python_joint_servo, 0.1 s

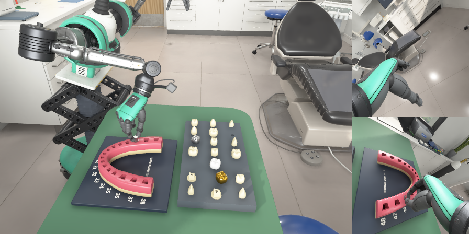R joints 27 109 -21 113 80 -102 141, 376 -540 74, 0 -1 -100, -57 -82 1, 3, tips 15 34 124, 16 58 125, 7 45 63, -10 43 56, -22 42 51. L joints 8 75 60 118 87 -105 16, 408 435 279, 0 0 -100, -100 0 0, 96, tips 15 12 123, 21 -106 124, 4 -106 125, -13 -107 122, -28 -104 102. Torso joints 115. Base. Camera 584 -1186 584, -10 83 -55, 99 11 -1
right.servo_j([0.478, 1.903, -0.370, 1.972, 1.392, -1.783, 2.469])
right.gripper.move(0.003)
right.move_thumb(0.015, 0.034, 0.124)
right.move_index(0.016, 0.058, 0.125)
right.move_middle(0.007, 0.045, 0.063)
right.move_ring(-0.010, 0.043, 0.056)
right.move_little(-0.022, 0.042, 0.051)
left.servo_j([0.145, 1.316, 1.040, 2.067, 1.514, -1.832, 0.285])
left.gripper.move(0.096)
left.move_thumb(0.015, 0.012, 0.123)
left.move_index(0.021, -0.106, 0.124)
left.move_middle(0.004, -0.106, 0.125)
left.move_ring(-0.013, -0.107, 0.122)
left.move_little(-0.028, -0.104, 0.102)
torso.move(0.115)
base.move(0.000, 0.000, 0.000)

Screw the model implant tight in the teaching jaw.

right.servo_j([0.378, 1.843, -0.245, 1.888, 1.442, -1.886, 2.581])
right.gripper.move(0.000)
right.move_thumb(0.019, 0.050, 0.119)
right.move_index(0.019, 0.042, 0.119)
right.move_ring(-0.011, 0.043, 0.056)
right.move_little(-0.021, 0.041, 0.052)
left.servo_j([0.146, 1.318, 1.041, 2.067, 1.516, -1.834, 0.286])
